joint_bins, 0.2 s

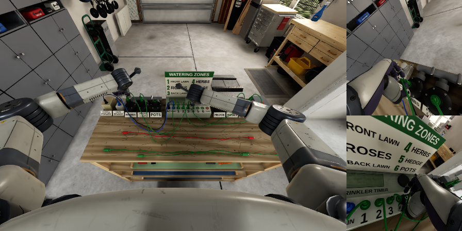R joints 64 29 -81 91 30 -86 101, 624 -132 966, 6 8 -99, 82 -58 0, 6, tips 18 32 107, 18 62 108, 7 44 74, -10 40 66, -22 39 59. L joints 73 43 -83 89 40 -86 103, 650 286 1016, 8 -6 -99, -62 -79 0, 7, tips 17 -31 106, 18 -62 108, 7 -44 74, -10 -40 66, -21 -39 59. Torso joints 815. Base. Head 0 53. Camera 124 0 1518, 60 0 -80, 0 -100 0

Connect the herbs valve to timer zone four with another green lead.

128 128 128 128 128 128 128 0 128 128 128 128 127 128 128 128 128 128 128 128 128 128 128 128 128 128 127 128 128 128 1 128 128 128 127 129 128 128 128 128 128 128 128 128 128 128 128 128 128 128 128 128
